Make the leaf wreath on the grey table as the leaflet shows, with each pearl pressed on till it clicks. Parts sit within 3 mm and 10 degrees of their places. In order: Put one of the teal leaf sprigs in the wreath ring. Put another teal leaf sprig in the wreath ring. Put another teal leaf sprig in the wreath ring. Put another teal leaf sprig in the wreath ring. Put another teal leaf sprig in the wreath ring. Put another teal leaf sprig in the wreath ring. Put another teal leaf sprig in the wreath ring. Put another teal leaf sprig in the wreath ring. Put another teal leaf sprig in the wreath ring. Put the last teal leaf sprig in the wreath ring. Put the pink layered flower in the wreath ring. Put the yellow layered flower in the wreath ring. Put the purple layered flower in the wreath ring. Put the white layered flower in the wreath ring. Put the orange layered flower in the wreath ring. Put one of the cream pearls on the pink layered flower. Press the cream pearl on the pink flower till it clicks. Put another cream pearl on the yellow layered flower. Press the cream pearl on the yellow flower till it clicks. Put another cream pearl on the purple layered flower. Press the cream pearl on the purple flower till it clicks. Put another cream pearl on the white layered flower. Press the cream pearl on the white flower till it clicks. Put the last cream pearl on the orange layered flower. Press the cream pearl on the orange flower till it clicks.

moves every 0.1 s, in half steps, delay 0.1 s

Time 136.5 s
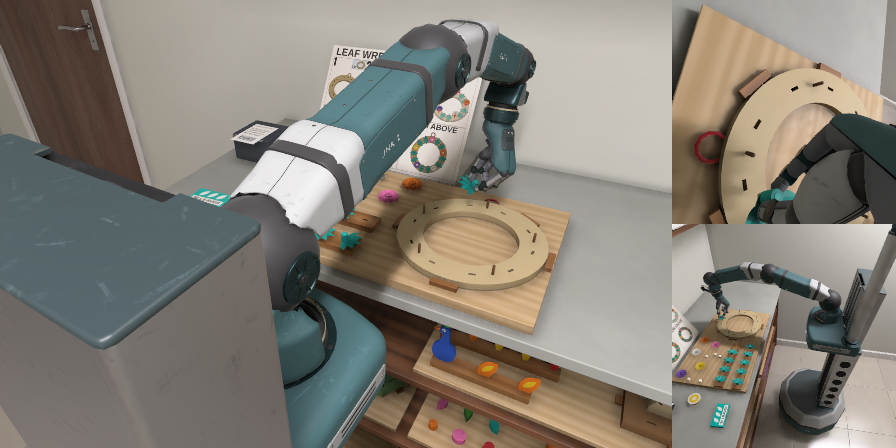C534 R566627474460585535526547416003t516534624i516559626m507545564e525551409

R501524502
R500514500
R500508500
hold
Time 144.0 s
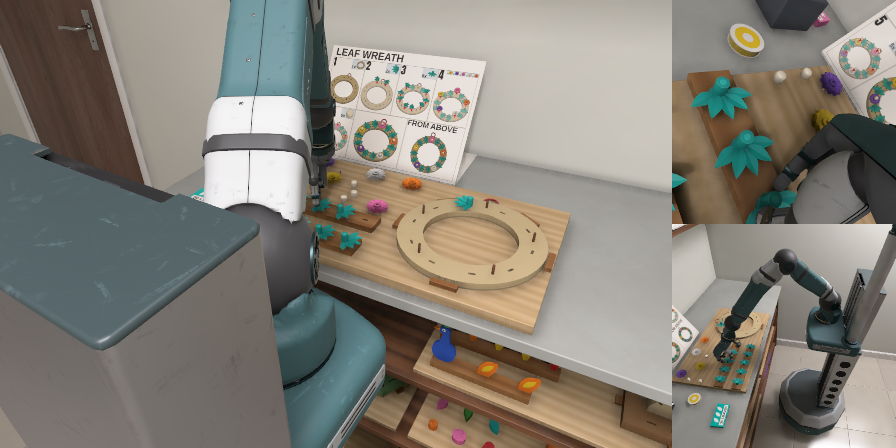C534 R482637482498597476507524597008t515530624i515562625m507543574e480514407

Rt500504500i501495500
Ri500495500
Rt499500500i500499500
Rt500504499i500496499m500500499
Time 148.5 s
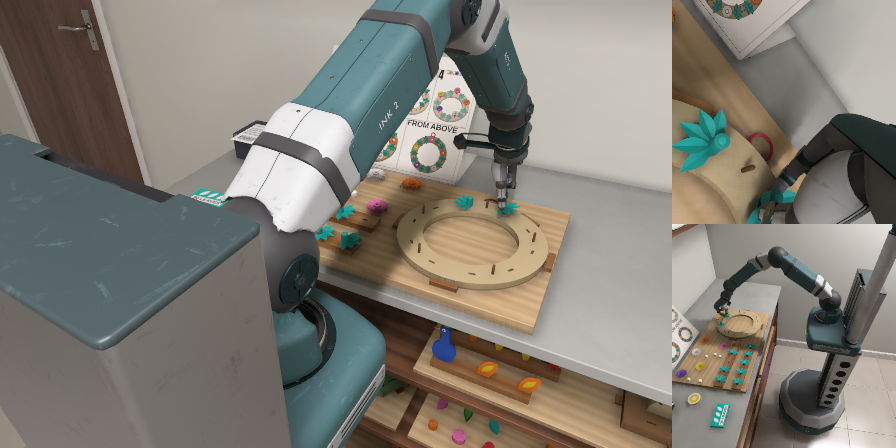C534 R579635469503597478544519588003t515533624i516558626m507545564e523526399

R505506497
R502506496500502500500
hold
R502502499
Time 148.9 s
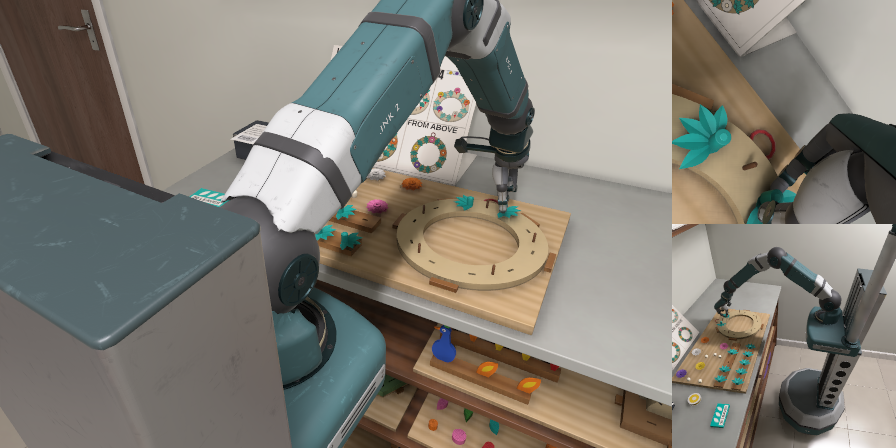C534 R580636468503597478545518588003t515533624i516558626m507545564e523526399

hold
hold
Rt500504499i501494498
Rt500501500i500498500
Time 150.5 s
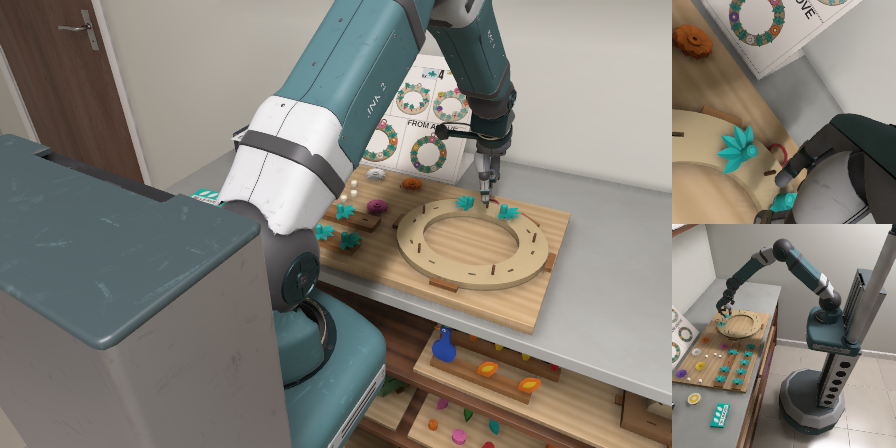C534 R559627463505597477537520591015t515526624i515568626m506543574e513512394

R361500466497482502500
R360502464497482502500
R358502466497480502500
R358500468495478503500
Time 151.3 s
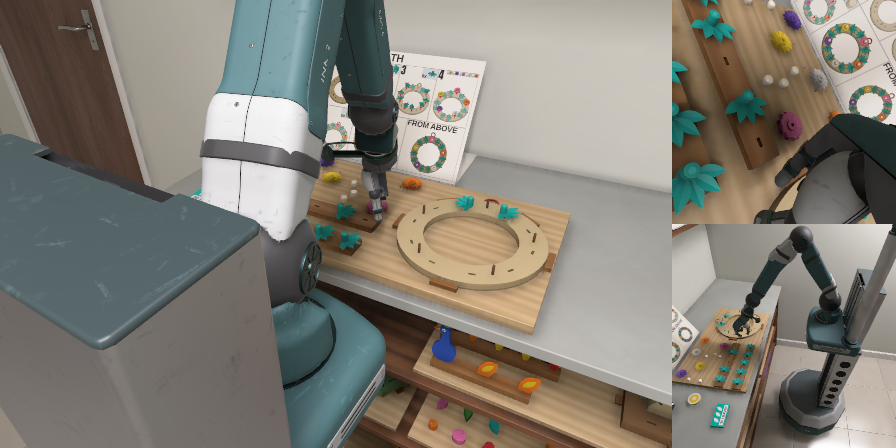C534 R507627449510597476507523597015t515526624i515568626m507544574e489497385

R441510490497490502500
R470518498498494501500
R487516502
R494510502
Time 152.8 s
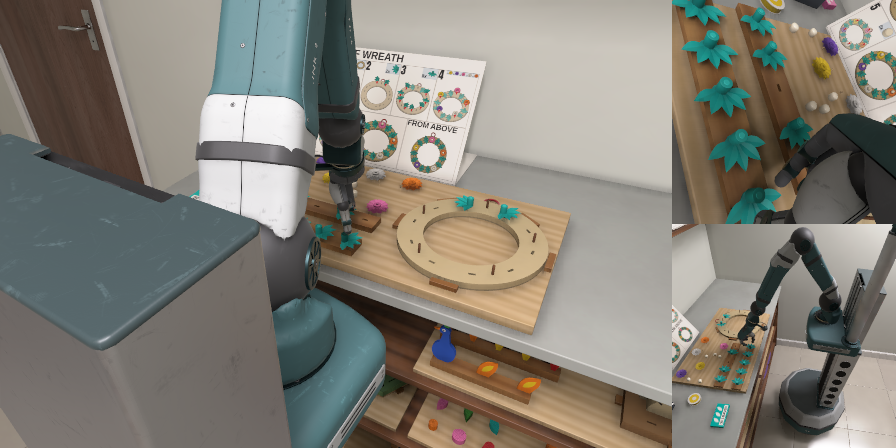C534 R497632448511596476499524597015t515526624i515568626m507544574e485498388

R497518499
R500520500
R500518500
R500514500
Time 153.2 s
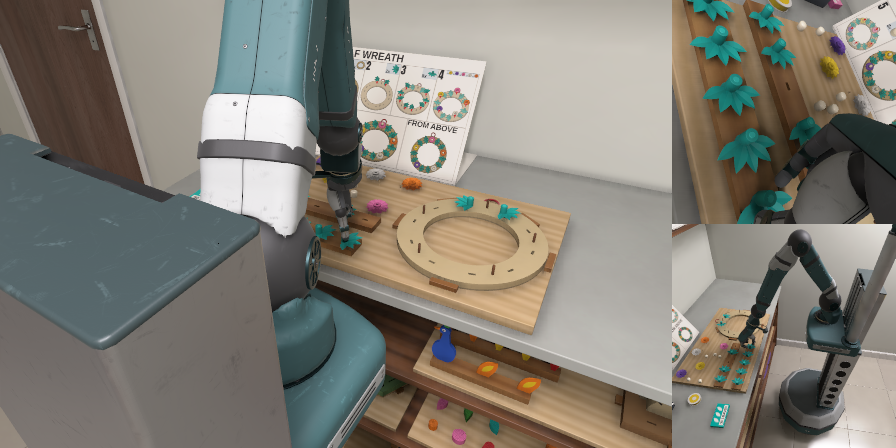C534 R496635448511596476499524597015t515526624i515568626m507544574e486500392

R500508500
R499506498
Ri500501500
hold
Ri500502500
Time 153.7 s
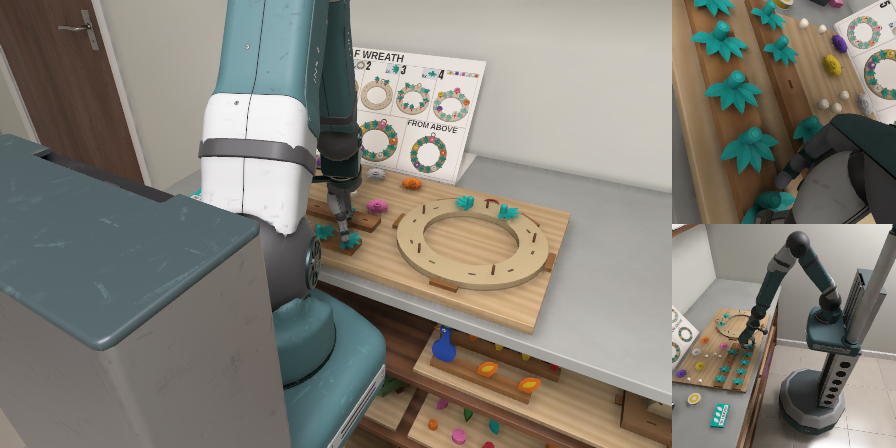C534 R496637448511597477499524597014t515526624i515567625m507544574e486501392

Rt500504500i500496500
hold
Rt500504500
Rt500504500i501496500
Ri501496500
Rt500504500
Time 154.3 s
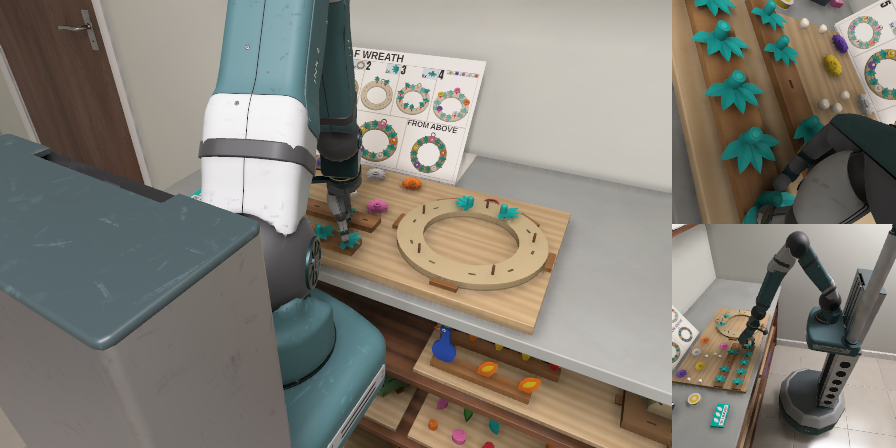C534 R496637448511597476499524597007t515531624i516562625m507544574e486501392

Rt500504500i500496500
Rt499500500i499500500
Rt500503499i500497499m500500499
Rt501506498i501495498m500500497
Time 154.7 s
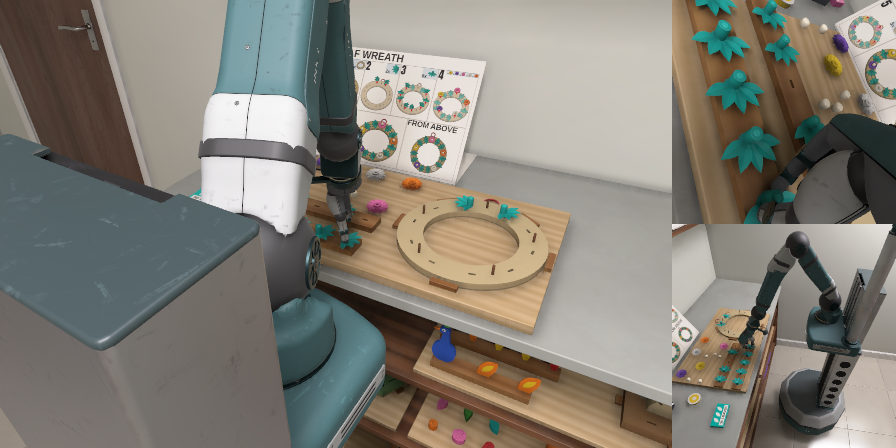C534 R496637448511597476499524597005t515532624i516559625m507544574e486501392

hold
Rt501506499i501495499m500500497
Rm500500497
Rm500500497
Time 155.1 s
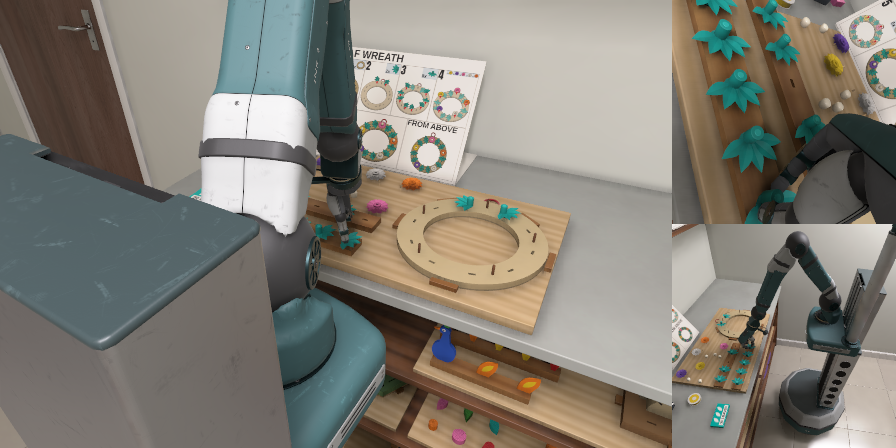C534 R496637448511597476499524597003t515533624i516559625m507544570e486501392

Rt500506498m500500497
R500500500
R500494500m500500497
R500484500
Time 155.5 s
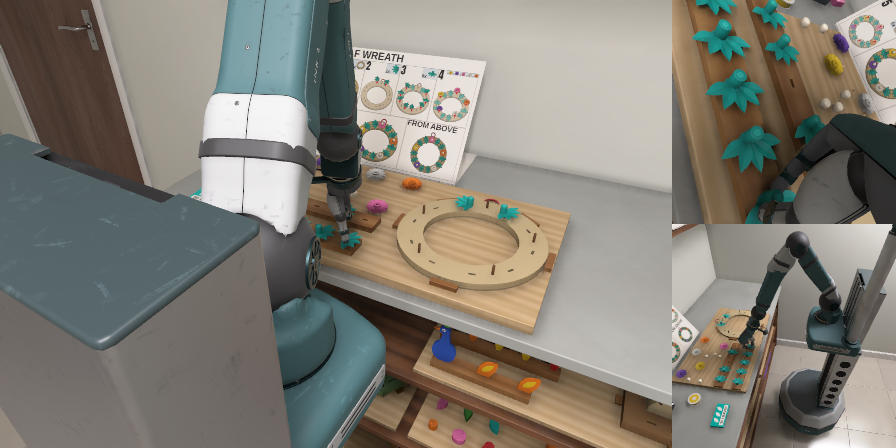C534 R496637448511596476499524597003t515533624i516559625m507544568e486501392

R500466500
R503454501500498500500i501494498m500500498
R517452511497492495500
R534460523493484493500
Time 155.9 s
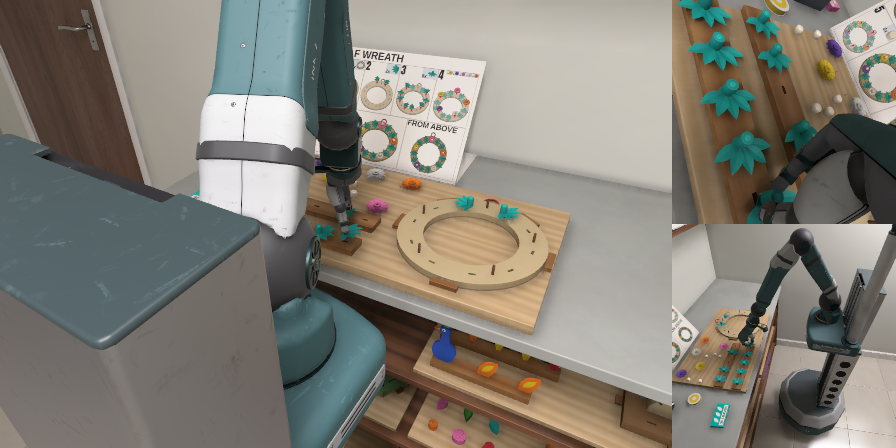C534 R497628449513596476497525597003t515533624i516559625m507544565e485497386

R558474541489470486500
R580488553484458482500
R595498562481450481500
R602502565481446481500
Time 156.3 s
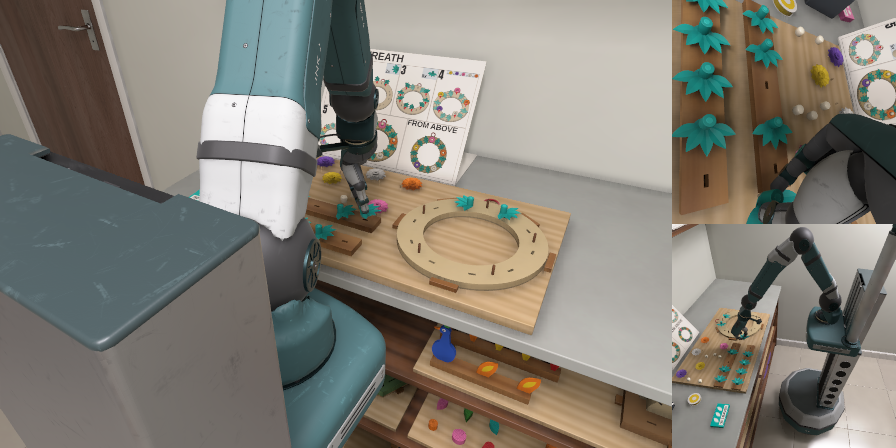C534 R510625457528592472478535591003t515533624i516558625m507544564e491501392

R606504565482442483500
R606504560483442485500
R594506553483446489500
R577508541487456492500
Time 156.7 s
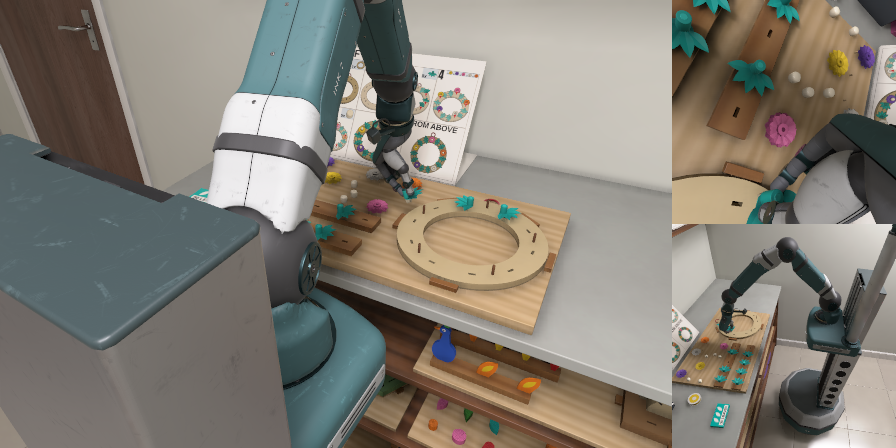C534 R533625471549583476449551570003t515533624i516558625m507544564e500513402

R551522527492472495500
R530532514496484498500t502506499
R513532506
R504522502502498499500
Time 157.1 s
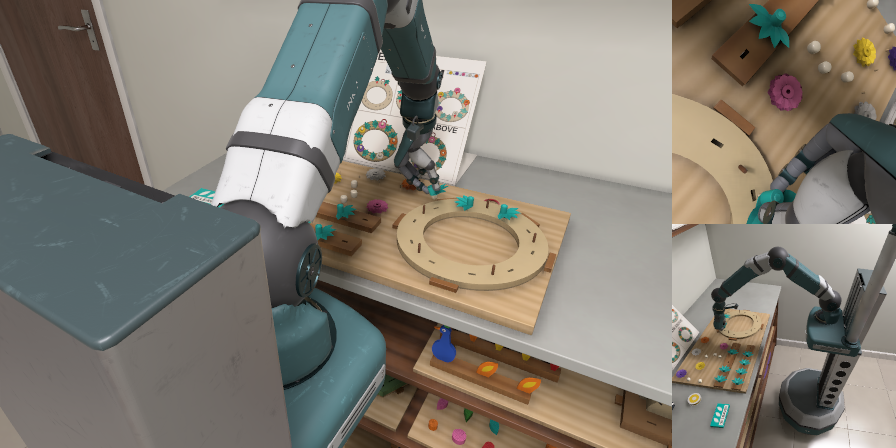C534 R543630476556581480439556556003t515533624i516558625m507544564e504521407

R499512498
R499506498
hold
hold
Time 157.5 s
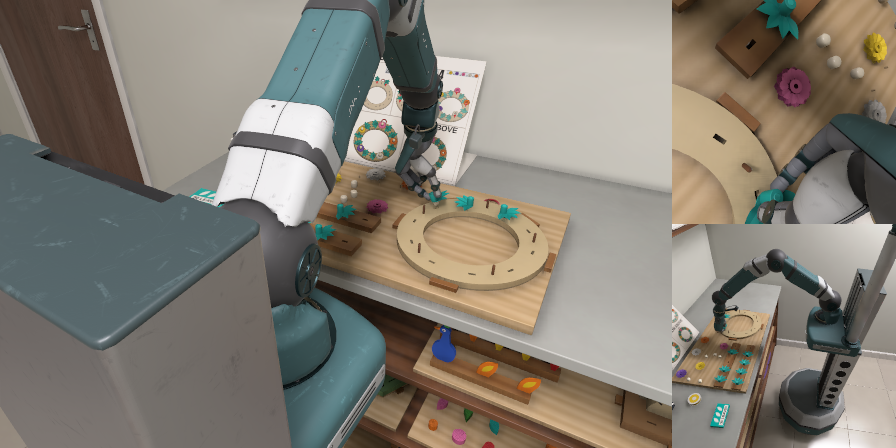C534 R543633476556580481439556556003t516533624i516558625m507544564e504522407

R500500500
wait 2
R501502502501506502500
R501506502499512503500
R501510502499510503500
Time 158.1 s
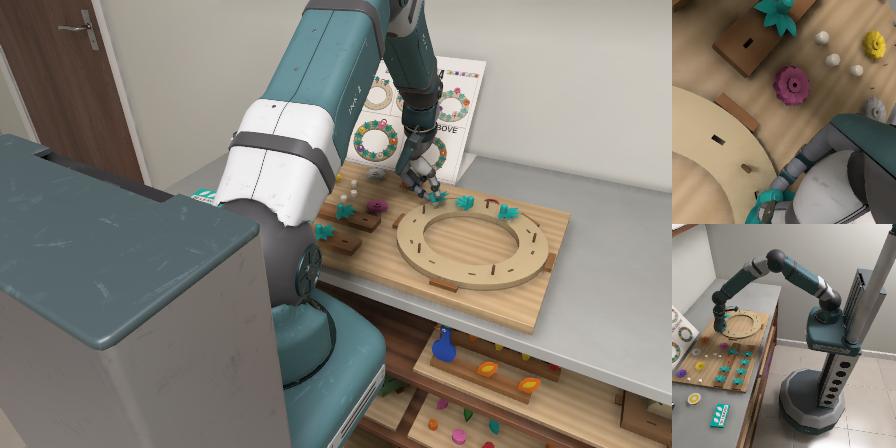C534 R543633476554581478441555559003t516533624i516558625m507544564e505523408

R501512502
R501510502500502500500
R502506499
R505504497500502500500
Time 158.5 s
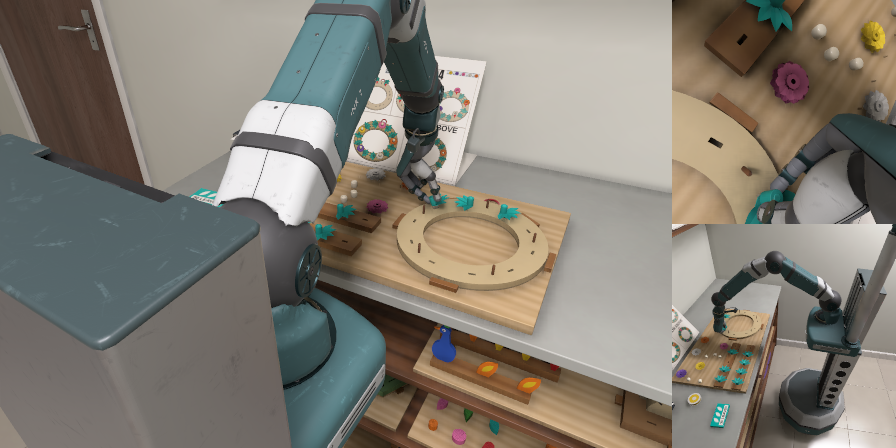C534 R543635476554581477442555560003t516533624i516558625m507544564e505524408

R509502496
R511500495500502500500
R511500495500502500500
R509500496
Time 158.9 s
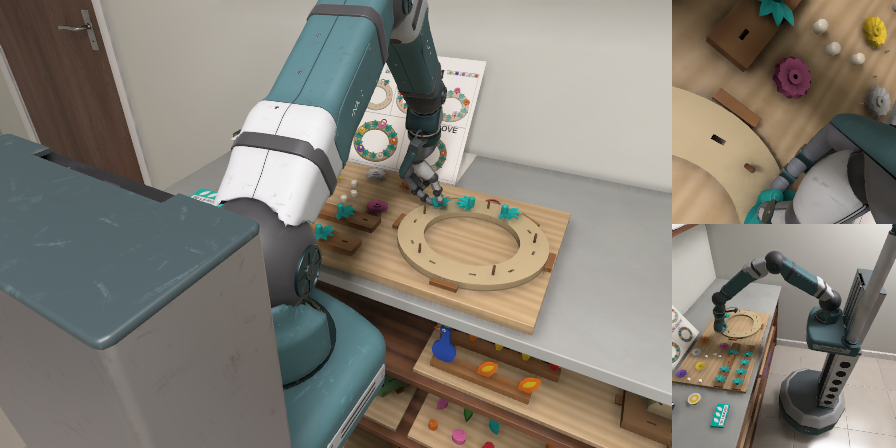C534 R545635476553581477443555561003t516533624i516559625m507544564e506524408

R508500495
hold
R507502496
hold
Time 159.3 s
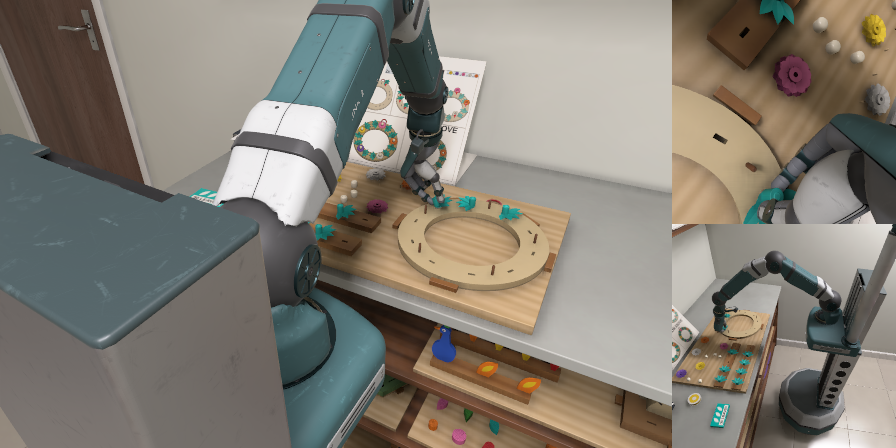C534 R545635476553581477443555561003t516534624i516560625m507544564e506524408

hold
Rt500503499i500495499
R503502498t500501500i500498500
Rt500499500i500501500
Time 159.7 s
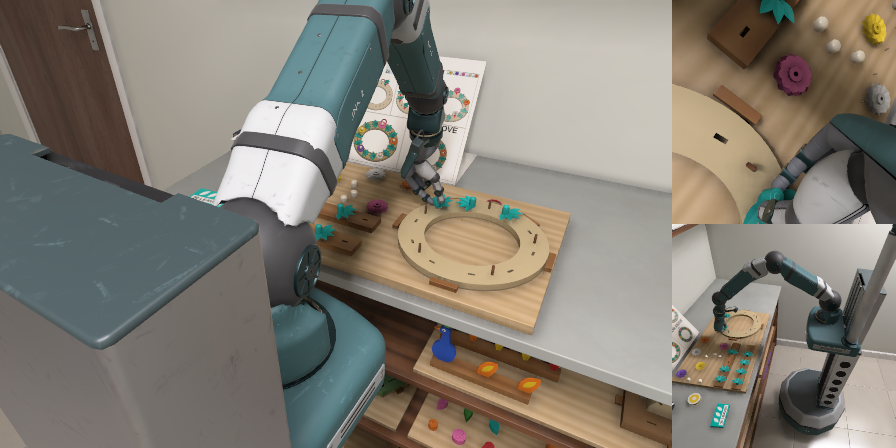C534 R545635476553581476443555561003t516534624i516560626m507544564e506524408

R502502499t500497500i500503500
Rt500495500i500505500
R500500500t500492500i500508500m500499504
R500488500t499494500i499509500m500500504
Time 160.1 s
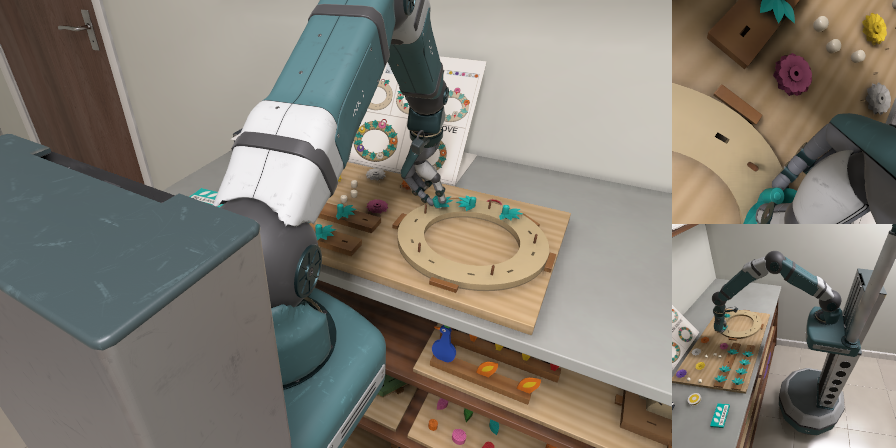C534 R545635475553581476443555561012t516527625i516565625m507544566e506524408

R497476499t499497500i499508500m500500504
R487464499500502500500i499503500m499500506
R471460500503504501500i500499500
R439470502506508501500i500497500m500500502
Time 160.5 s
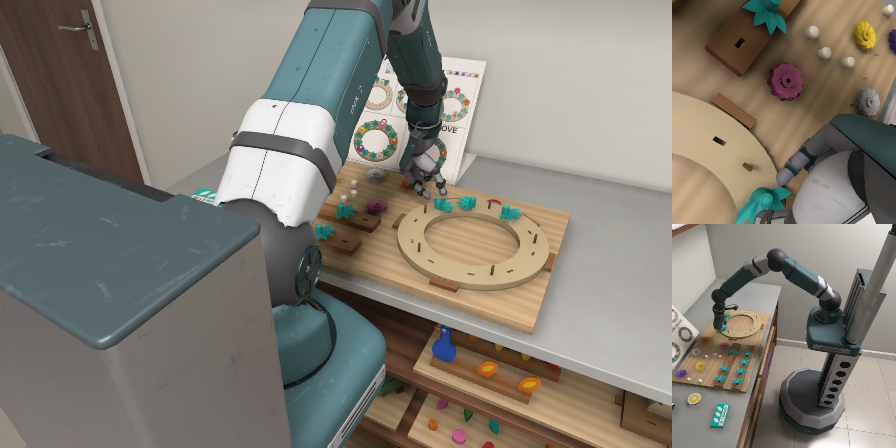C534 R541628476553582477444554563016t515526625i515570625m506543572e504520406

R405488504508512505500m500500502
R380496506509516506500
R367498505510516508500
R362498504511516510500
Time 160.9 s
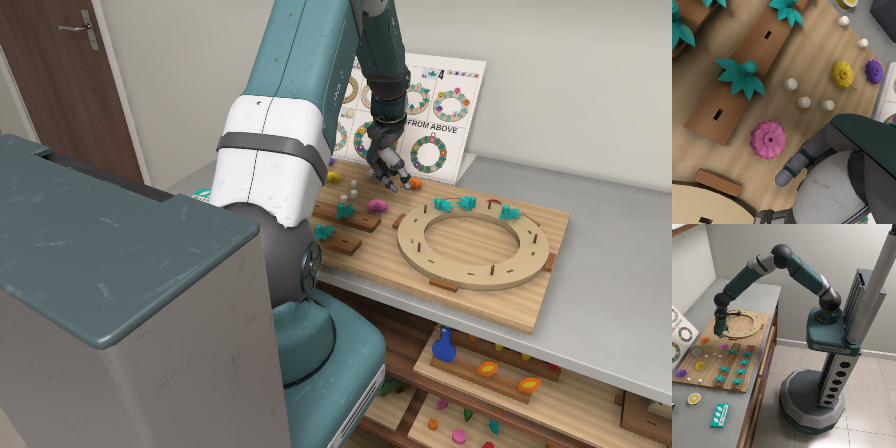C534 R519627477547585477448548571015t515526625i515568625m506543574e493513404

R357500504511516510500
R357500504510516512500
R357500504510514512500
R357498504510514512500
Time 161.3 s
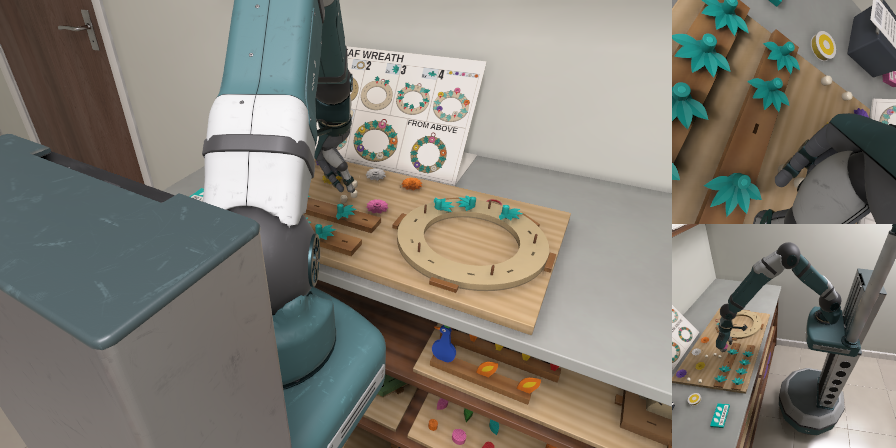C534 R486627478537591479454537581015t515526625i515568625m506543574e481509402

R357498504510514515500
R357498504508514516500
R362500504506514517500
R382500502505512516500
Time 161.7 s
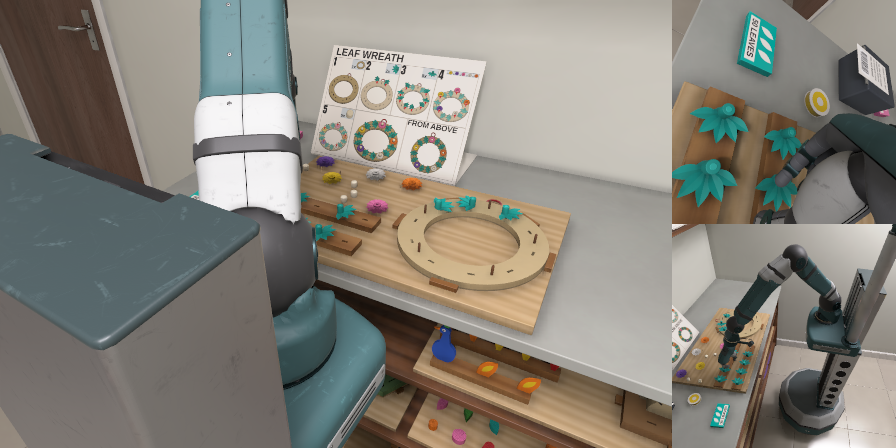C534 R460627479526595481459528586015t515526625i515568625m506543574e469508401

R408502502505510511500
R444510503503506508500
R474516500
R490514499
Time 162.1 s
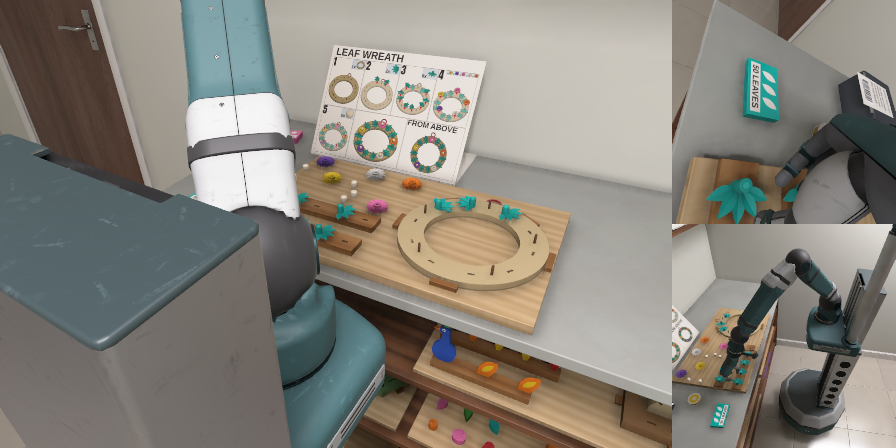C534 R447629479520596482461524589015t515526625i515568625m506543574e464510402

R494508499
R497504499
hold
hold
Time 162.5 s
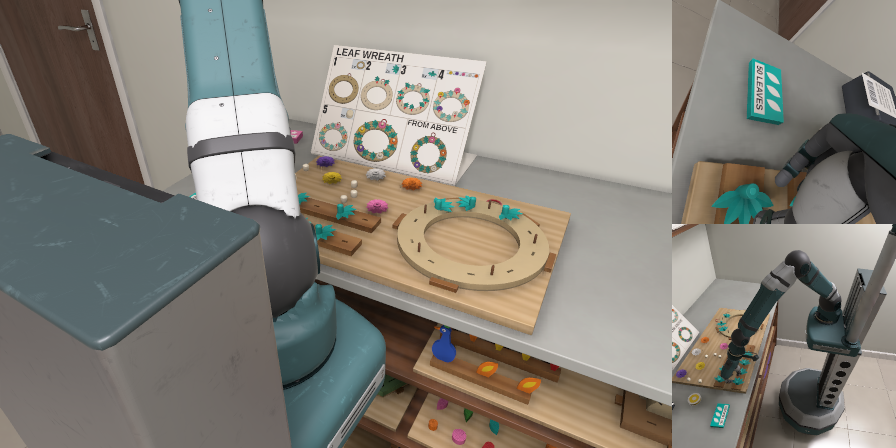C534 R447630479519596482461524589015t515526625i515568625m506543574e463510403

hold
R493502497500498500500
R488506493
R488510493500498500500
R490512495500498500500
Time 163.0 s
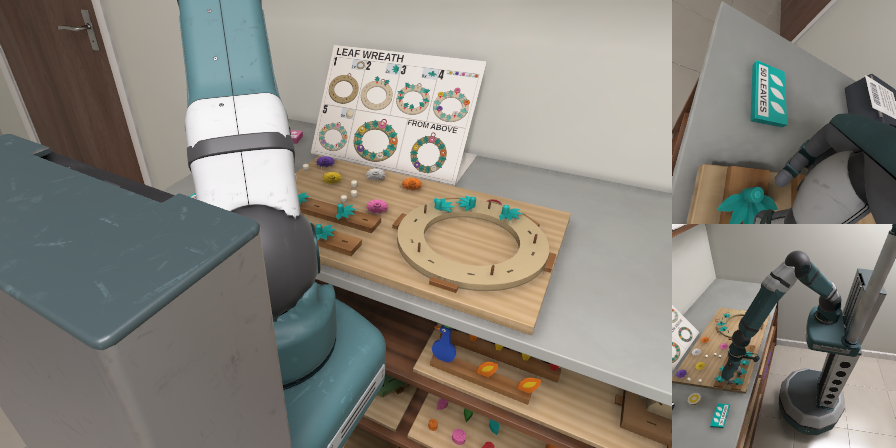C534 R445631478520596482460524588015t515526625i515568625m506543574e463511403

R493516497500498500500
R496518498
R499520498
R500518500
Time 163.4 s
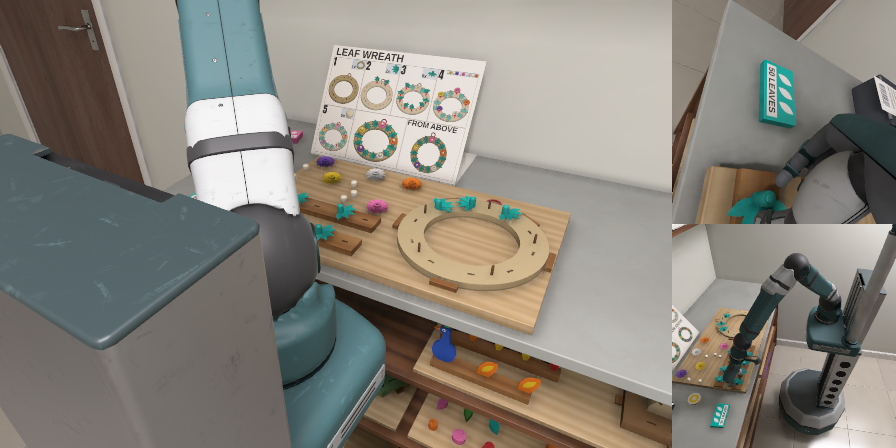C534 R444635478520596483459524588015t515526625i515568625m506543574e462512404

R500514500
R500508500
hold
hold
Rt500505500i500496500
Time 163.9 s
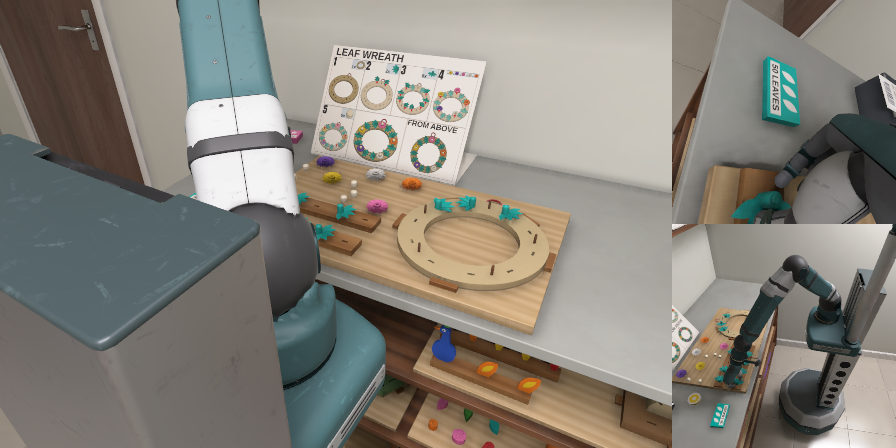C534 R444637478520597483459524588014t515526625i515567625m506543574e462513405

hold
Rt500505500i500496500
Rt500505500i500496500
Rt500505500i500496500
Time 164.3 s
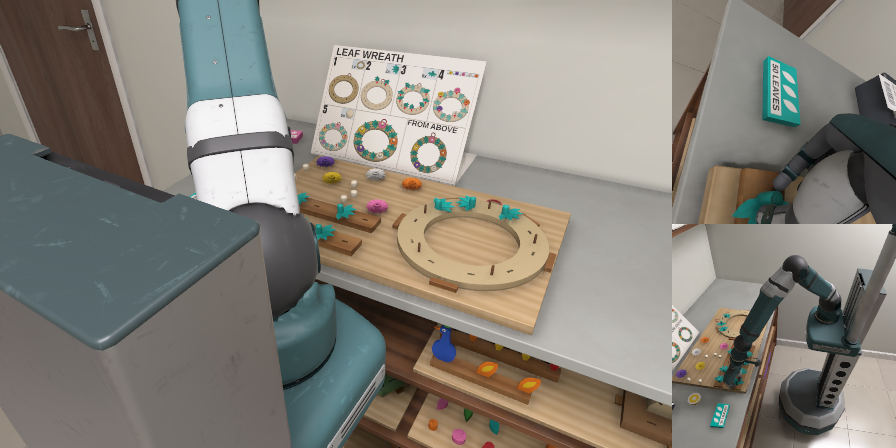C534 R444637478520597483459524588007t515531625i515563625m506543574e462513405

R502502499t500505500i501496500
Rt500500499i501496500
Ri500498500
Rt500506498i500497499
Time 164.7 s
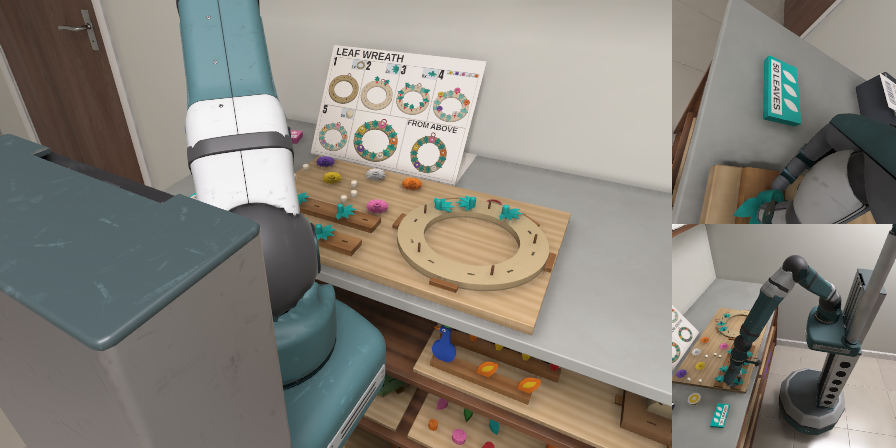C534 R444637478520596483459524588005t515532624i516560626m506543574e462514405

Rt501510498i501495498m500500497
Ri501496498
Rm500500497
Rm500500497
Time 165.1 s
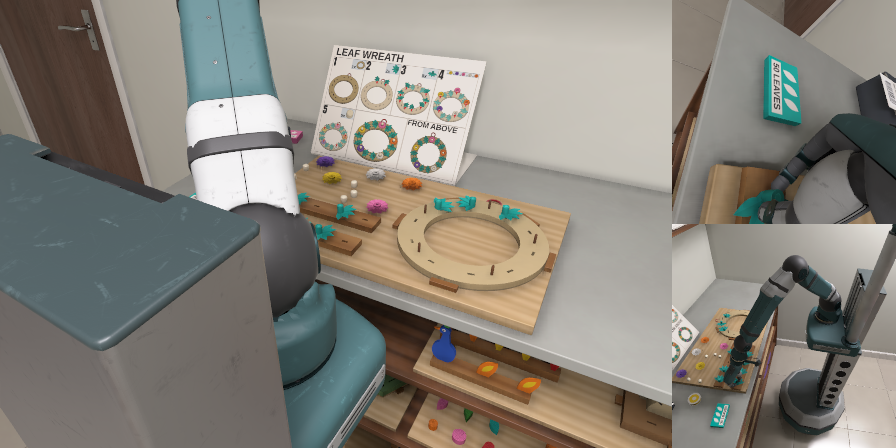C534 R444637478520596483459524588002t515534624i516560625m506543571e462514405

Ri500495499m500500497
Rm500500497
R500496500
R500490500m500500497
R501474502
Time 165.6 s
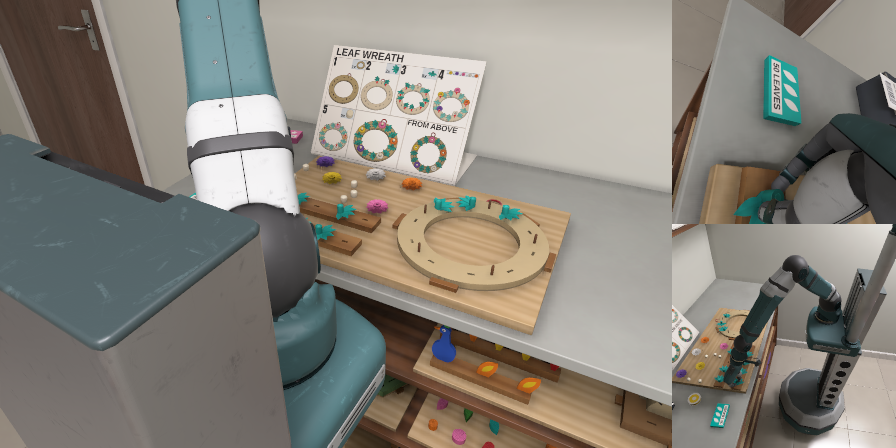C534 R444636478520596483459524588002t515534624i516560625m506544568e462513405

R503458501
R515450497499506503500t500506498i501494498m500501498
R537454495498516504500
R569466493497530507500
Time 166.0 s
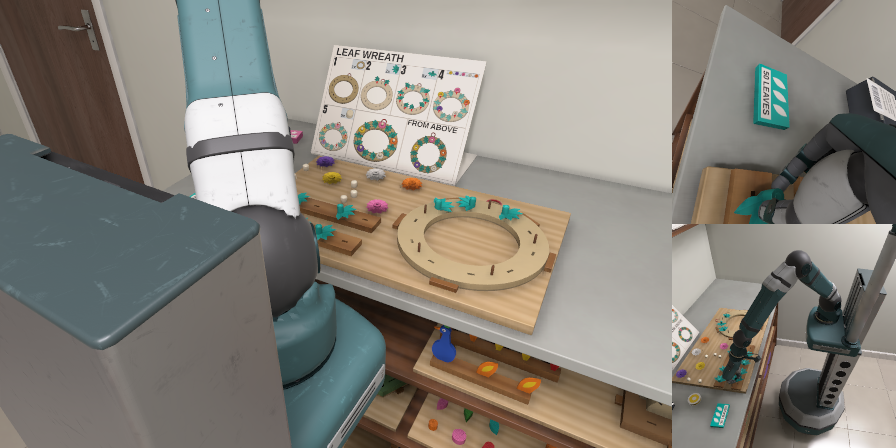C534 R446628478518597482462524589002t515535624i516560625m506544565e464508400

R605482489495546510500
R629494485494558513500
R643498481497564514500
R648500478497566514500
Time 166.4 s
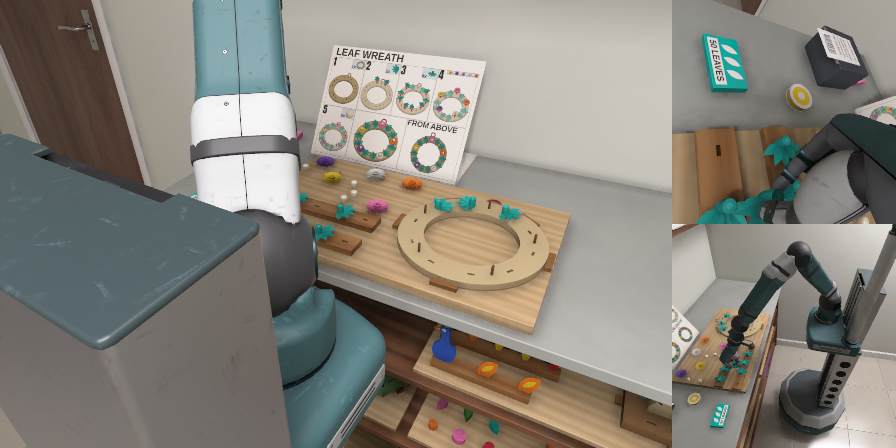C534 R467624475503597475494525597003t515534624i516560625m506545564e475504397

R649500477497568514500
R653502475497568514500
R653502475499568513500
R652502473499568513500
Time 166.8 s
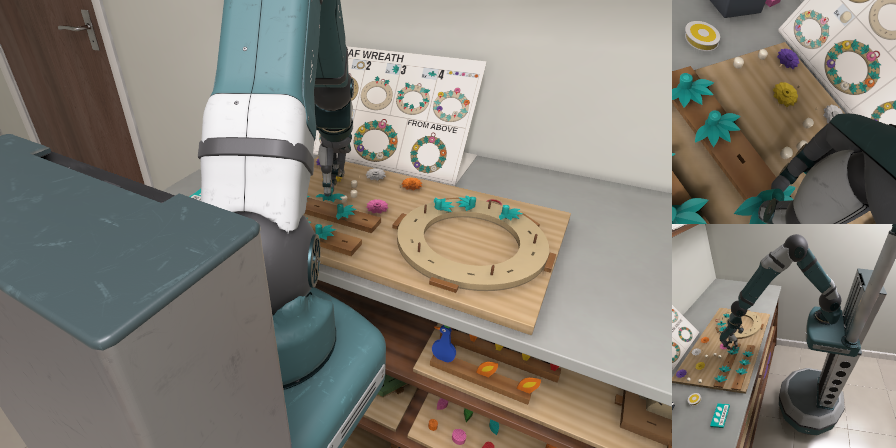C534 R497624470481596478538528588003t515534624i516560625m506545564e488503394

R652502470502568513500
R642504470500562512500
R625504472502554511500
R595514477503542508500
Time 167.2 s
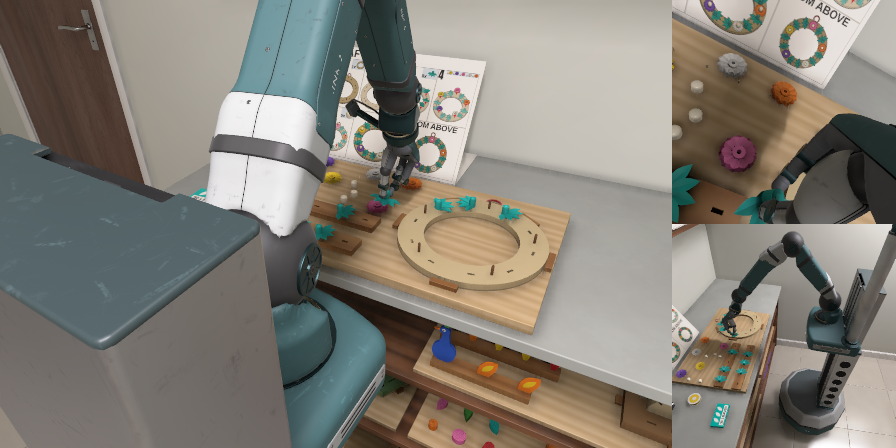C534 R525625465464593491571534562003t515534624i516560625m506545564e500504392

R561528484501526504500
R532536491501512502500
R515528497
R506518498
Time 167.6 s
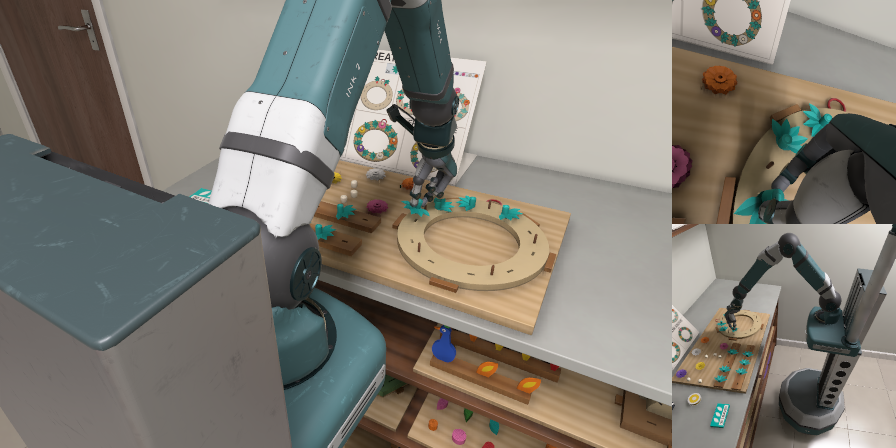C534 R535631463460592499580535549003t515534624i516560625m506545564e505508394

R503510498500500500500
R502506499
hold
hold
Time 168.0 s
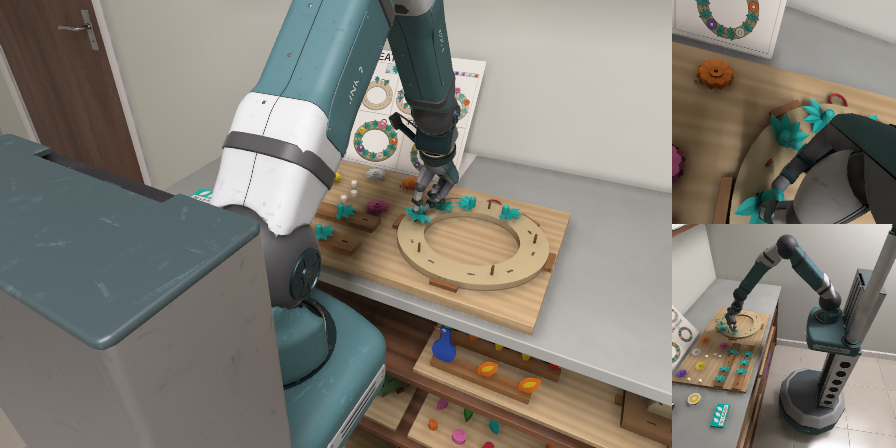C534 R536632462460592499580535549003t515534624i516560625m506545564e506509395

hold
R500504500498498501500
R498510501
R498512501
R498512501
